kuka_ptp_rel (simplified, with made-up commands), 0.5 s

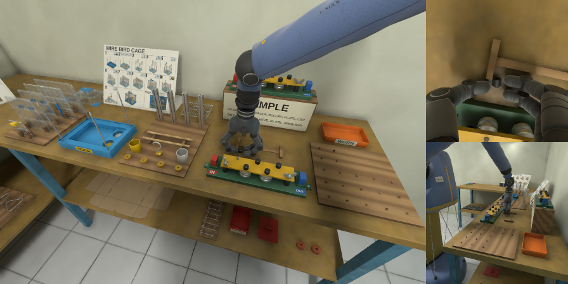R joints 122 1 -129 104 -46 23 -93, 686 121 -2, -1 0 -100, 24 -97 0, 24, tips 0 -24 159, 15 23 160, -15 22 160. Torso joints 582. Camera 135 28 545, 69 27 -67, 36 -93 0

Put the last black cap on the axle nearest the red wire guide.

GRIP(13.2)
SET_thumb({thumb_x 0.0, thumb_y 4.7, thumb_z -0.3})
SET_index({index_x 0.0, index_y -5.4, index_z -0.1})
SET_middle({middle_x 0.0, middle_y -5.2, middle_z -0.4})
